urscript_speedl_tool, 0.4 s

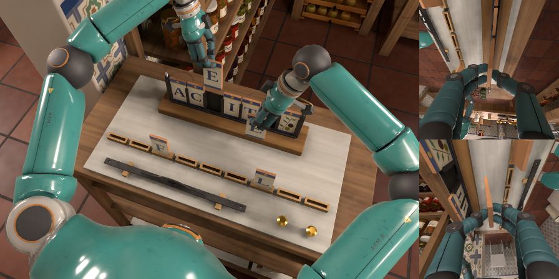R 108 711 476, -33 94 10, -34 -2 -94, 2, tips 0 -8 145, 12 11 146, -12 12 146. L -16 663 629, 31 93 -18, 36 6 93, 2, tips 0 11 145, 12 -8 146, -12 -9 146. Base. Camera 941, -2 86 50, 100 2 0

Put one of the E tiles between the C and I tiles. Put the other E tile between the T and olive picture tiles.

speedl(in_tool([-0.003, -0.171, -0.125, -0.06, 0.01, -0.01]), a=5) # right
rq_move(255) # right
set_thumb([0.000, 0.000, 0.000]) # right
set_index([0.000, 0.000, 0.000]) # right
set_middle([0.000, 0.000, 0.000]) # right
speedl(in_tool([0.000, 0.000, 0.000, 0.00, 0.00, 0.00]), a=5) # left
rq_move(255) # left
set_thumb([0.000, 0.000, 0.000]) # left
set_index([0.000, 0.000, 0.000]) # left
set_middle([0.000, 0.000, 0.000]) # left
set_base([0.000, 0.000, 0.000])
